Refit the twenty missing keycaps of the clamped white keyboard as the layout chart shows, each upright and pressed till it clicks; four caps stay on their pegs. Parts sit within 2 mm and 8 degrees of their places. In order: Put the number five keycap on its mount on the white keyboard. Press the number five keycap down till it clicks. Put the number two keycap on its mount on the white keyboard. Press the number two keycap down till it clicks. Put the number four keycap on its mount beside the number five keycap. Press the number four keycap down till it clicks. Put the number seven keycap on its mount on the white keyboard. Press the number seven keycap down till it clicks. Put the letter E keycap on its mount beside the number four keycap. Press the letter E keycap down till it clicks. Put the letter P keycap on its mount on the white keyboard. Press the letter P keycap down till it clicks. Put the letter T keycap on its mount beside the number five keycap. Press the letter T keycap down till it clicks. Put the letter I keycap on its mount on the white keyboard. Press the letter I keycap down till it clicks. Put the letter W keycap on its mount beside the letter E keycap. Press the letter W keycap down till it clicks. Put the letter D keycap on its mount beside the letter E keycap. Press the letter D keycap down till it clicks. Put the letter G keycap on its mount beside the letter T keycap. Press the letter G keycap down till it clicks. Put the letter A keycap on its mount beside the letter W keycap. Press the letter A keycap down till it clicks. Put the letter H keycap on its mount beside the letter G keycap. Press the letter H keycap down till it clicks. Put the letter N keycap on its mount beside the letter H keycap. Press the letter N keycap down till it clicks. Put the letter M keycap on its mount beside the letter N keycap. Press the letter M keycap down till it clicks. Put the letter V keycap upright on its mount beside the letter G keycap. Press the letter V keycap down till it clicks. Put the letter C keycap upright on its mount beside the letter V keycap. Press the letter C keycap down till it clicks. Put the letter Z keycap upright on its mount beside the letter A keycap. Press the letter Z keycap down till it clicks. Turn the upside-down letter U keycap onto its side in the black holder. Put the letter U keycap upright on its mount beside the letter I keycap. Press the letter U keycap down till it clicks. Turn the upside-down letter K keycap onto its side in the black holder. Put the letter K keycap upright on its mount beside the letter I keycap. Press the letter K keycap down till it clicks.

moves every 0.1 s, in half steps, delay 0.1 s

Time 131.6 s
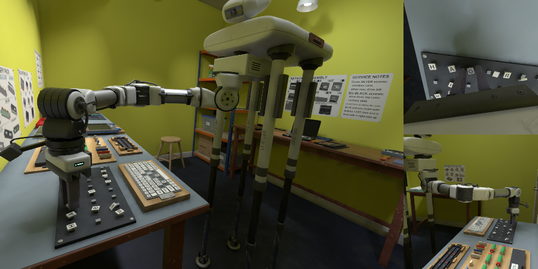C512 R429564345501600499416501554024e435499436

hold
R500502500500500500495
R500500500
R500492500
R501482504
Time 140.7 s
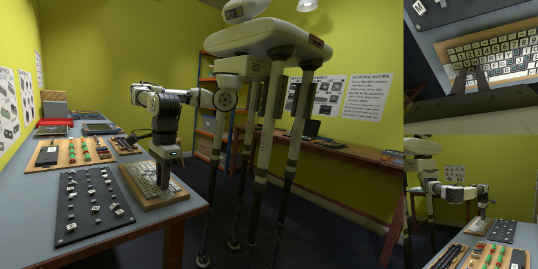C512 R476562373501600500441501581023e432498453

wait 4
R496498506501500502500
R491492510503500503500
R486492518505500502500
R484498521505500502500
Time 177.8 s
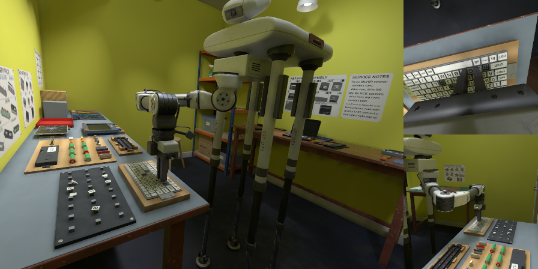C512 R473562384501600500560499420014e434506466

hold
hold
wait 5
R505496496
R507492491497500499500
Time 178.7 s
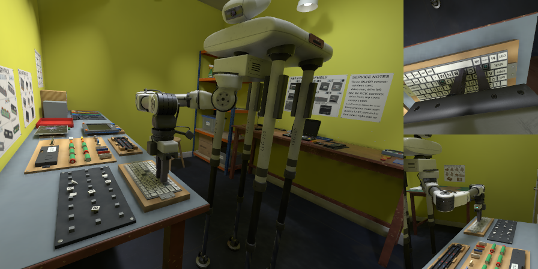C512 R473562384501600500560499420024e434506466

R513492482495500498500
R514498480494500496500e501520491
R511514483e501522491
R503526492497500499500
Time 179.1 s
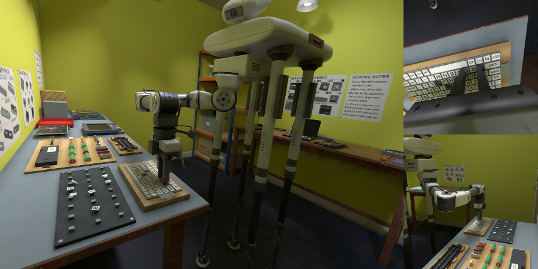C512 R475561382502600497560497420024e434508464

R499524498
R499522498
hold
hold
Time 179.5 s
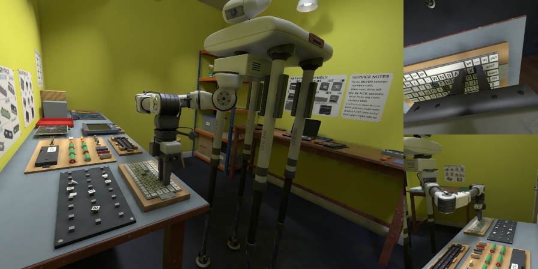C512 R476562381502600497560496420025e434509464

R499504498
R495488498497500499500
R473476497491498505500
R445470495484494515500
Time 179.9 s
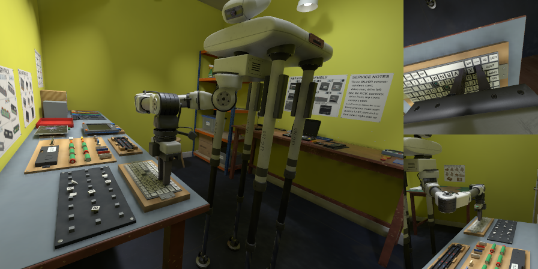C512 R476562381502600497560496420024e434508464

R412472493479492523500
R387478489474492527500
R374488490473492530500
R372496490473490531500
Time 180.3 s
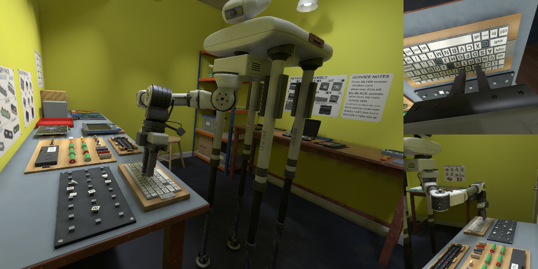C512 R460557379490598483564494423024e435504474

R374500488475490531500
R374502488475492531500
R372506489476492533500
R377512491476492533500
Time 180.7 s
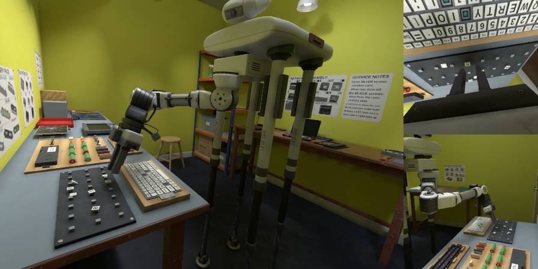C512 R435556376472589465570494429024e439506487

R401518492479494529500
R430522495485496523500
R464514496490496514500
R487508499
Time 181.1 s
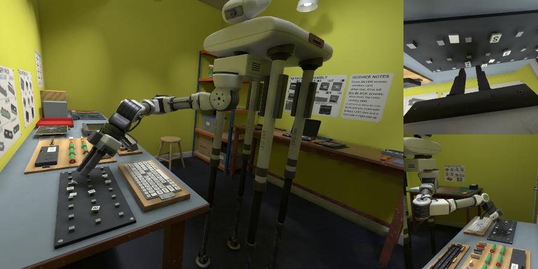C512 R414559374458577452574498433024e442513493

hold
hold
hold
hold
R497512493
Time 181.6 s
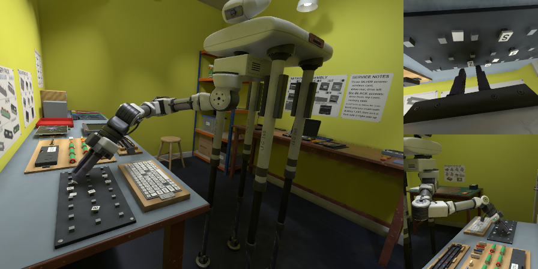C512 R413560374456574450575499433024e443514494

R493526488
R493528488
R493518494
R497506497
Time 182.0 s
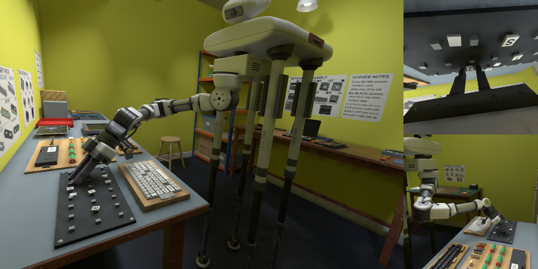C512 R412564372456575450575499433024e443516492

hold
hold
R500500500500500500486
hold
hold
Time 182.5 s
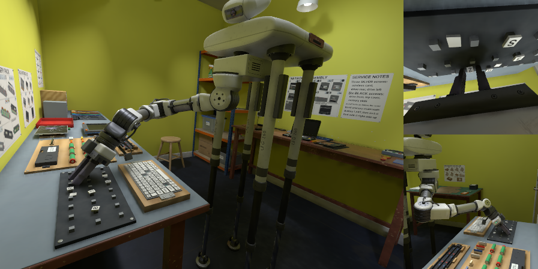C512 R411564372456574450575499433024e443517492

hold
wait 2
R500492500500500500496
R500476500500500500505
R513464501503502497500
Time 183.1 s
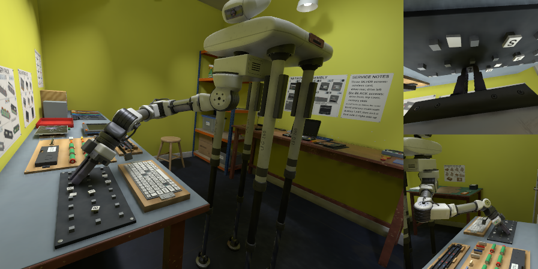C512 R411564372456574450575499433014e443517492

R535466502508504488500
R565474501514504482500
R591482502519506476500
R607486505521506475500
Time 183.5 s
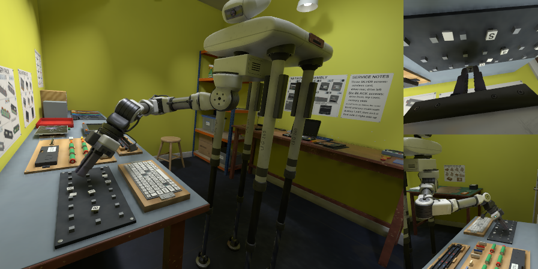C512 R418558372460580454573497432014e441512490

R612494507522508474500
R612498507522508474500
R611500505524508474500
R611500505524508474500
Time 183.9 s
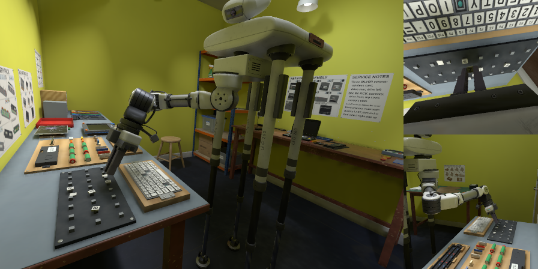C512 R439556374473591469569496428014e437507481

R611502505524508474500
R610506508523510476500
R610512508523510476500
R598520506522508479500
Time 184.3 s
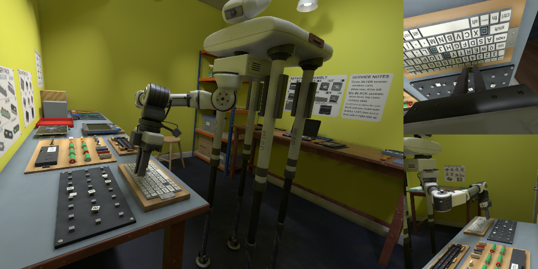C512 R461556376487598486564497423014e434506468

R576526503520506480500
R546528502514506486500
R520524501
R504516500
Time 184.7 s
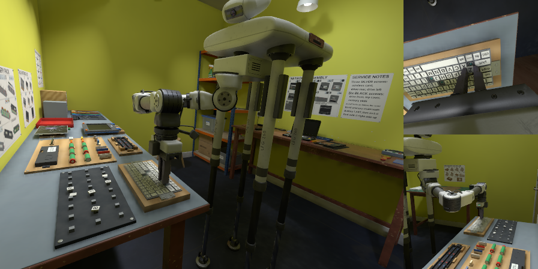C512 R477561377500600499560500420014e433509456

R500508500
hold
hold
R500504500500500500510
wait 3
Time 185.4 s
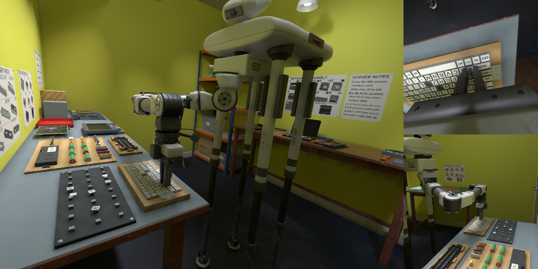C512 R478562377500600500559500419014e433510456

hold
hold
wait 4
R504498494497498499500
R509492490497498497500
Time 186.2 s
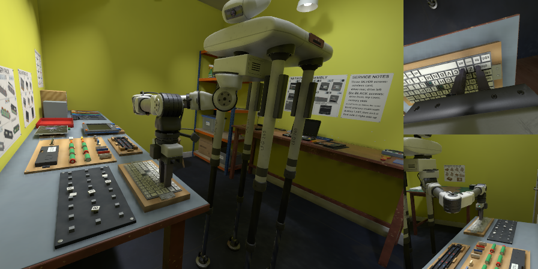C512 R477562377500600500559500419023e433510456

R515492484494500496500
R519498482494500496500
R514514486
R506526493
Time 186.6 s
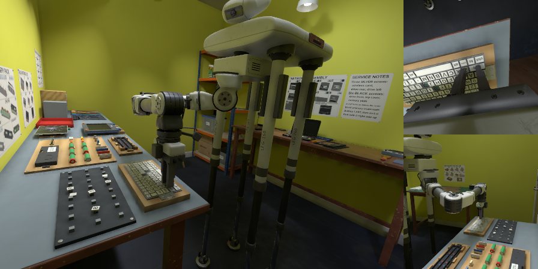C512 R480561374503600497559496420024e434510455

R502524499
R500522500
hold
hold
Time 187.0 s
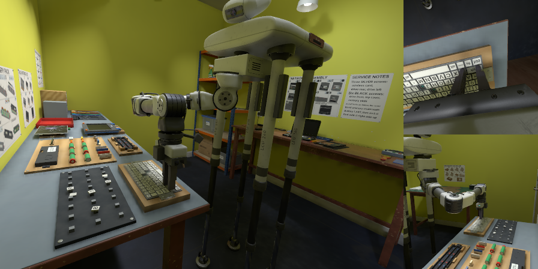C512 R481562374502600497560496420024e434511454

R500504500
R497490499499498498500
R479480495497482499500
R456476491498464501500
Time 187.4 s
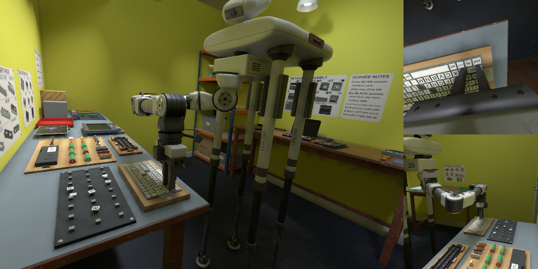C512 R481562374503600497560496420024e434510453

R430480484499448503500
R411486478501440504500
R399492476501436504500
R399496476501434502500e498490507
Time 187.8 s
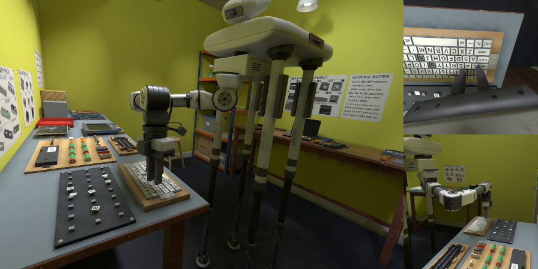C512 R468558370502600497582496443024e433506456

R399500476501432502500e499494498
R401502475501432502500e499492492
R401500475500434504500e500492487
R401500475499434503500e499490481
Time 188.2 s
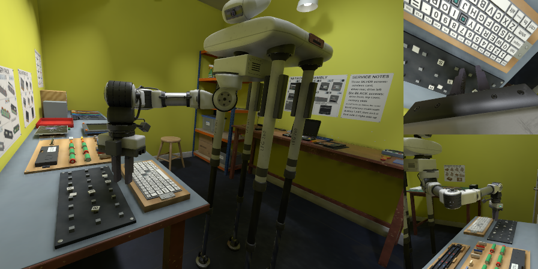C512 R448558365502600499599498486024e433504456

R399506476499434503500e500494477
R404514477501434502500
R421520483501444504500
R444524487501456502500
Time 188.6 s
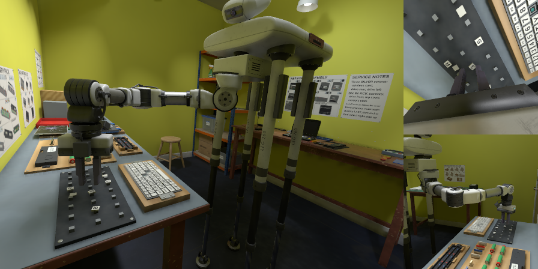C512 R428559360501600499595499530024e433503451

R472526494499474503500
R490528497
R499524498
R500518500500500500500
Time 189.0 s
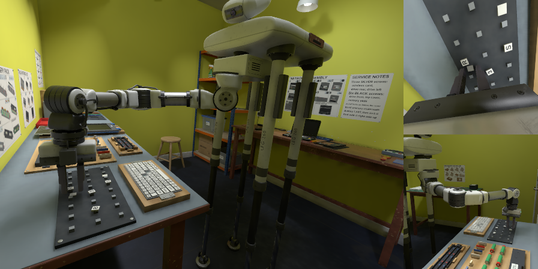C512 R421564358500600499587500550024e433504449

hold
hold
hold
hold
hold
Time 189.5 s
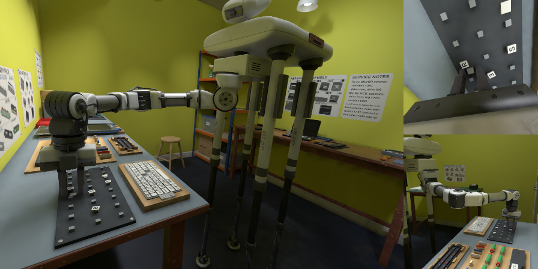C512 R421566358500600499587500550024e433505449

R500500500500500500487
hold
hold
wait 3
R500492500500500500496
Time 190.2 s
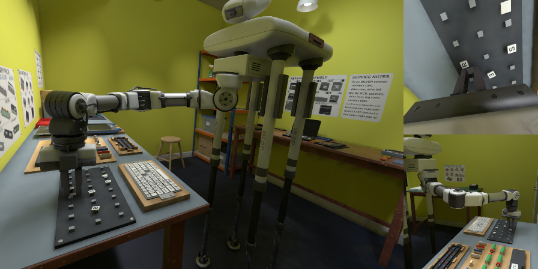C512 R421566358500600499587500550014e433505449

R500476500500500500505
R496470512
R489482534
R482494549
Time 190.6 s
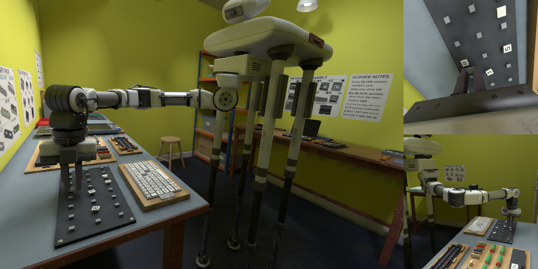C512 R420562360500600499587500550014e433503449

R481500552
R487506539
R494520519
R500526504
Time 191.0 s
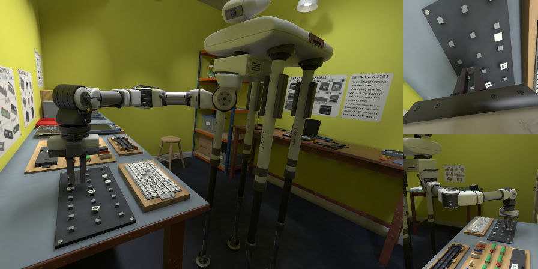C512 R417563369500600499587500550014e433503458

R500522500
R500510500500500500510
R500504500500500500508
hold
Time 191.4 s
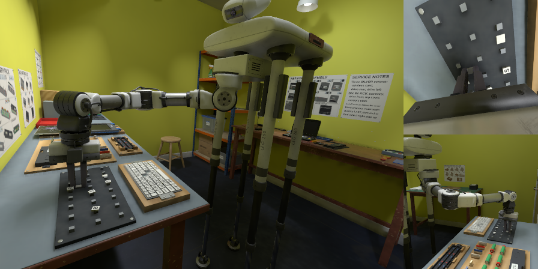C512 R417566369500600499587500550014e433505459

hold
hold
hold
hold
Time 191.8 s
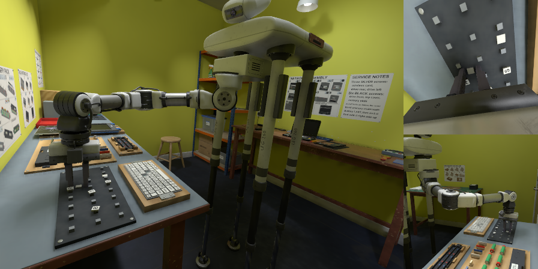C512 R417566369500600500587500550024e433505459

hold
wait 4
R500480500
R500462500499502503503
R500466500495516508500
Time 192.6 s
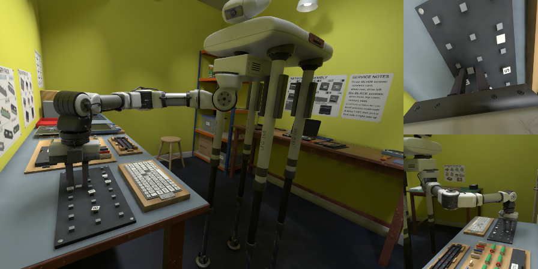C512 R417565369500600500587500550022e433504459

R501486502489534517500
R503498501481550524500e504512539
R503498501476558526500
R504498500471560526500
